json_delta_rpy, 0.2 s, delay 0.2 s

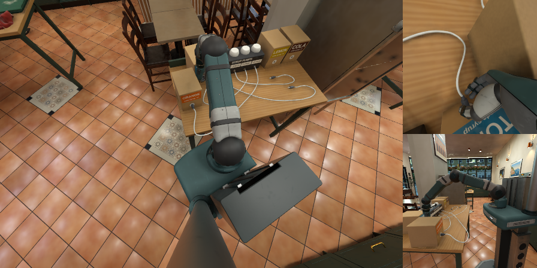R 659 -274 889, 28 -62 -73, -13 73 -67, 27, tips 16 27 124, 23 69 125, 6 69 125. Base. Camera -9 144 1644, 34 -20 -92, -50 -87 0

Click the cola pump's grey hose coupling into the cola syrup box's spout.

{"arm": {"position": {"x": -31.1, "y": -1.8, "z": 14.7}, "rotation": {"roll": -0.2, "pitch": -0.4, "yaw": -2.6}, "grip": 0.33, "middle": {"middle_x": 0.0, "middle_y": -1.0, "middle_z": 0.2}}}
